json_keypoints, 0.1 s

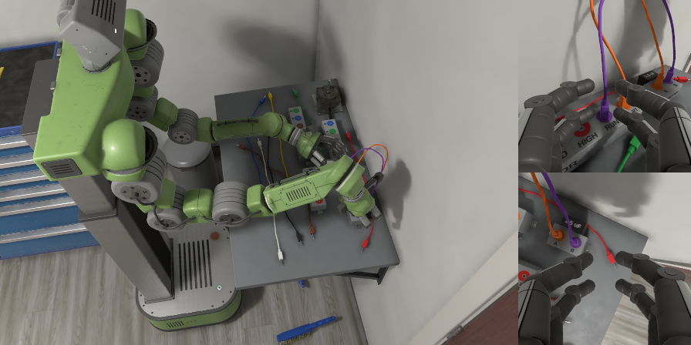R 642 -262 161, 33 5 -94, 42 -90 10, 24, tips 18 -20 147, 18 20 147, -18 20 147, -18 -20 147. L 646 -11 78, 79 -57 -21, -58 -81 0, 22, tips 18 19 146, 18 -19 147, -18 -19 147, -18 19 147. Base. Camera 330 -813 1246, 3 56 -82, 99 -14 -6
{"right": {"points": [601.5, -268.1, 274.2, 632.5, -242.3, 159.1, 650.8, -281.7, 163.5], "thumb": [18.3, -19.8, 146.8], "index": [18.4, 19.9, 147.1], "middle": [-18.4, 20.4, 146.7], "ring": [-18.4, -19.9, 146.7]}, "left": {"points": [551.0, 57.4, 103.5, 633.9, -28.2, 78.1, 658.3, 5.7, 78.1], "thumb": [18.4, 18.7, 146.4], "index": [18.4, -19.0, 146.6], "middle": [-18.4, -18.8, 146.8], "ring": [-18.4, 18.8, 146.9]}, "base": [0.0, 0.0, 0.000]}

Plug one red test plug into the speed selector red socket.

{"right": {"points": [628.8, -270.5, 259.0, 647.5, -248.1, 140.6, 670.9, -284.7, 145.4], "thumb": [18.3, -20.0, 146.9], "index": [18.4, 20.0, 147.1], "middle": [-18.4, 20.5, 146.6], "ring": [-18.4, -19.3, 146.9]}, "left": {"points": [528.7, 69.1, 127.9, 612.2, -15.0, 99.1, 637.1, 21.5, 98.7], "thumb": [18.4, 19.1, 146.6], "index": [18.4, -20.4, 146.9], "middle": [-18.4, -20.1, 147.0], "ring": [-18.4, 20.1, 147.1]}, "base": [-0.1, -0.1, 0.000]}
